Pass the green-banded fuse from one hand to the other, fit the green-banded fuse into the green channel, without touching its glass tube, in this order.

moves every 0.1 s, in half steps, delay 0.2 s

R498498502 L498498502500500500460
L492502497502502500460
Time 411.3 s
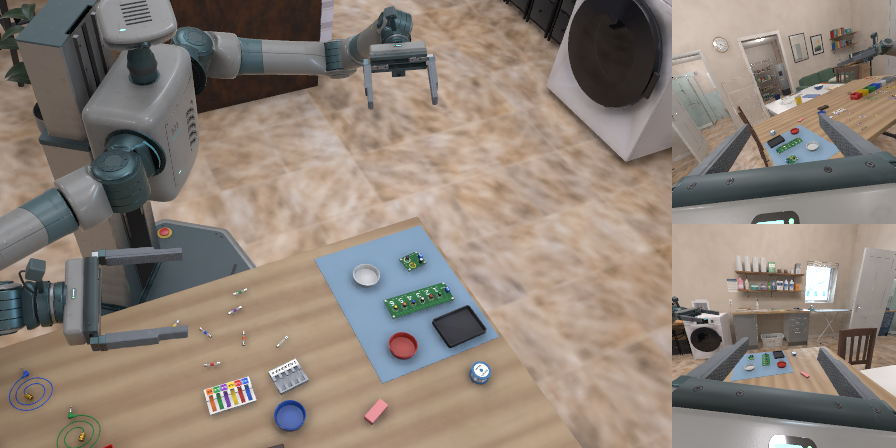C549 R453719406598507520519514403128e322756428 L550725539502510400401514500128e519779657

L480508486504506498460
L462518470509510495460
L444526455515516492460
L426536439521520491470
L412544426525526491500
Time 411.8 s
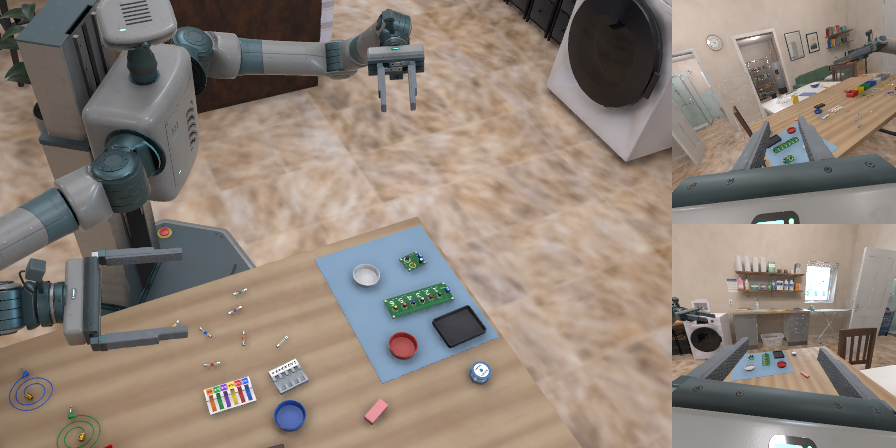C549 R453719406598507520519514403128e322756428 L547726536498513401401516504040e519778656

L405550419527528489500
L403552417527530489500
L401552417527528489500
L401552419527528489500
L401554419527528489500
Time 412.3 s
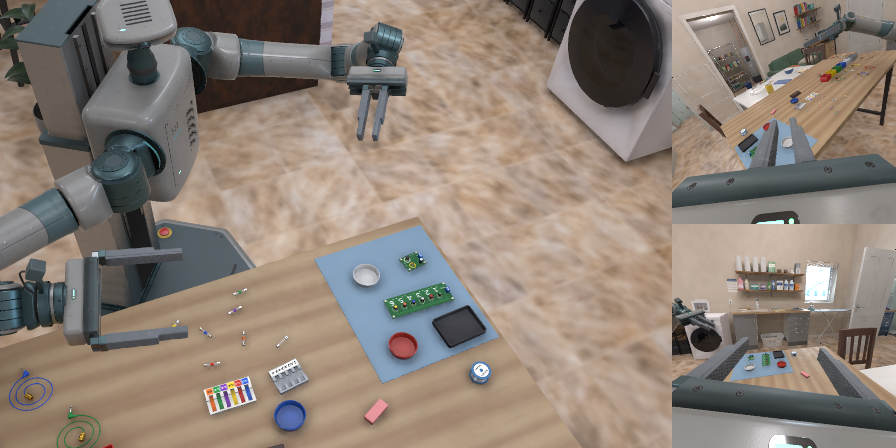C549 R453719406598507520519514403128e322756428 L529736520482531407405520525022e524774645

L403554419527528489500
L403556419527528489500
L406554421527528489500
L406556421527528489500
L406556423527528489500
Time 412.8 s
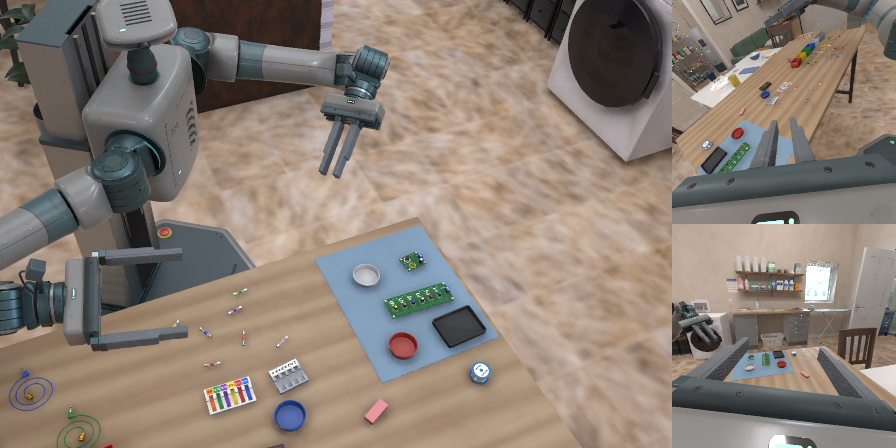C549 R453719406598507520519514403128e322756428 L509748502467549419414520547022e527767626

L406558423525528489500
L408558423525526489500
L408560425525526489500
L410560426525526489500
L410562426525526489500
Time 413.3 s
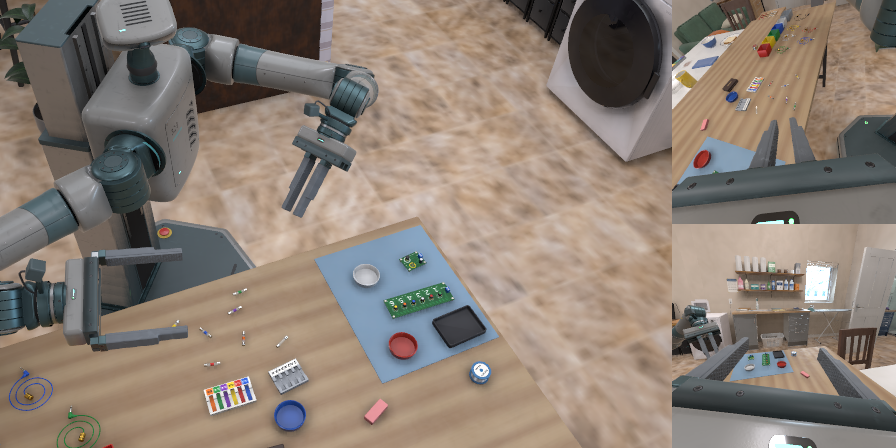C549 R453719406598507520519514403128e322756428 L490760485457566438427515567022e527760602

L413566428523526489500
L413570428523524489500
L415574432523524489500
L424572439521522489500
L435570448517518490500
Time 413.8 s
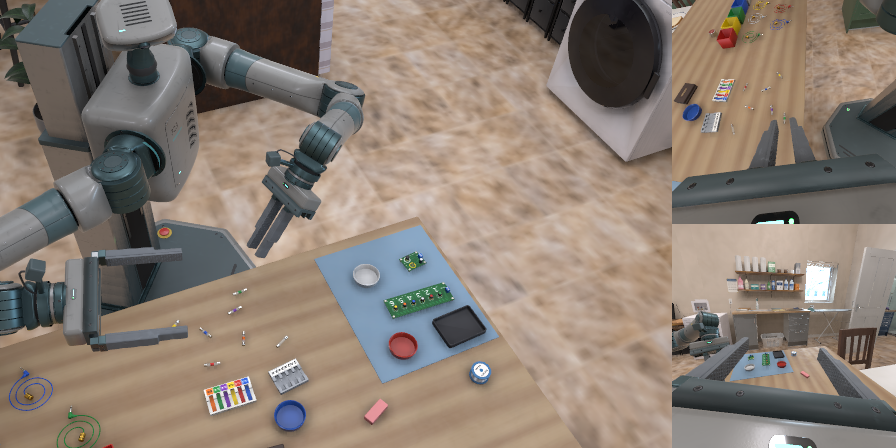C549 R453719406598507520519514403128e322756428 L472774470453578460442507581022e519755576

L451562462511512493500
L467552474507508495500
L480540486
L491526495
L496514499
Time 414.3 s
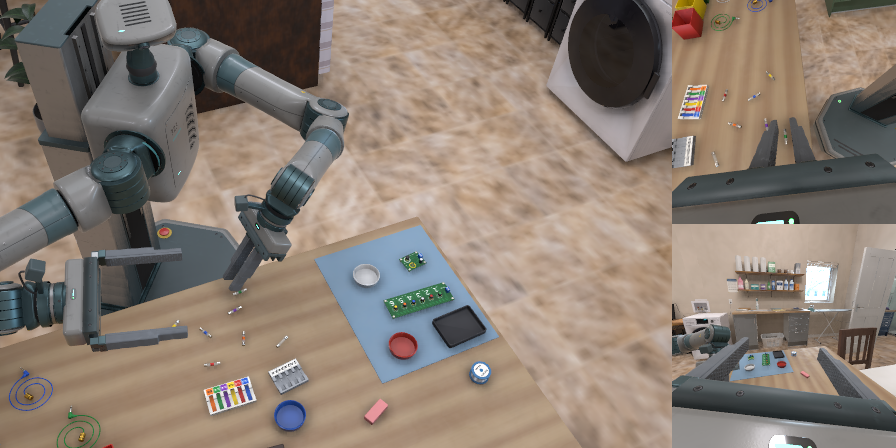C549 R453719406598507520519514403128e322756428 L461787460453584474452500588022e509756558

hold
L498500502500500500500
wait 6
L498496502
L499496504
hold
hold
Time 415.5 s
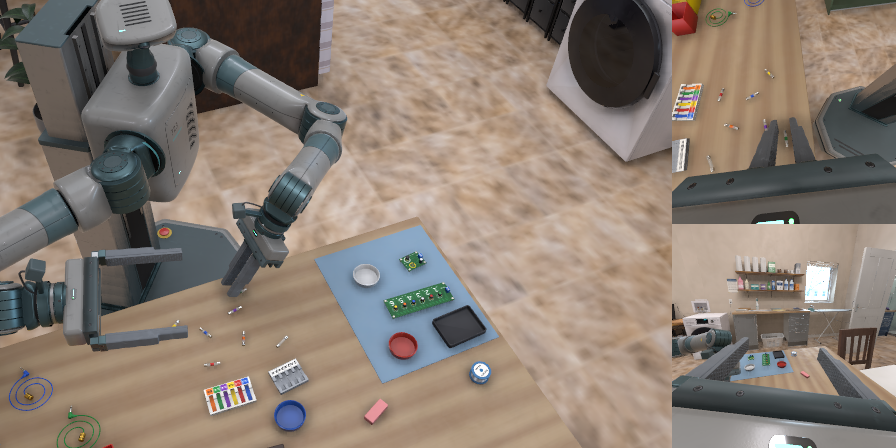C549 R453719406598507520519514403128e322756428 L460791459453585475452500588022e508757557

hold
L498504500500500500497
L498510500500500500496
L498518500
L498520500500500498497
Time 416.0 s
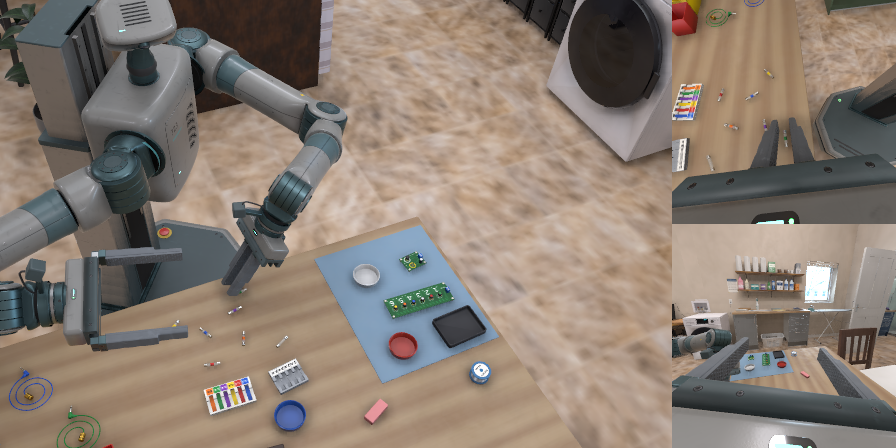C549 R453719406598507520519514403128e322756428 L460791460453585475452500588019e508757557

L498518502
L498514502
hold
L500504502
hold
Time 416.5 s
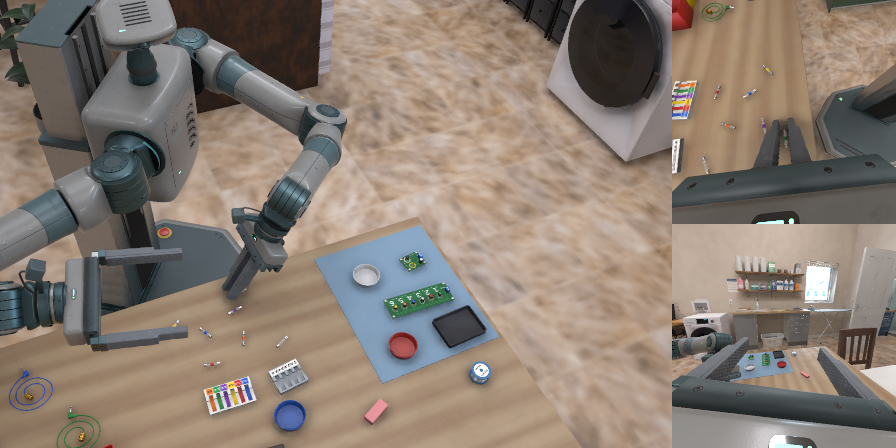C549 R453719406598507520519514403128e322756428 L460794459454585475452500588015e508759557

L500500502500500500497
L498498502500500500496
L498498502500500500497
hold
L498498502500500500497
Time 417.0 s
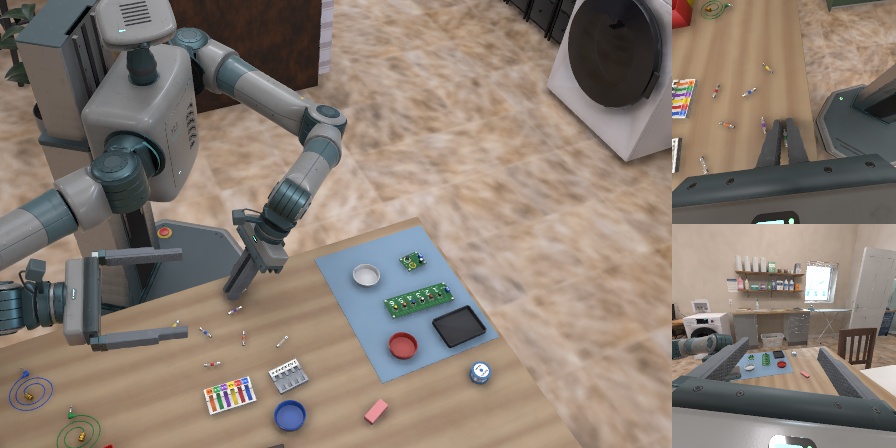C549 R453719406598507520519514403128e322756428 L460796459454585475452500588011e508760557

hold
hold
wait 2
L498498502500500500508
hold
hold
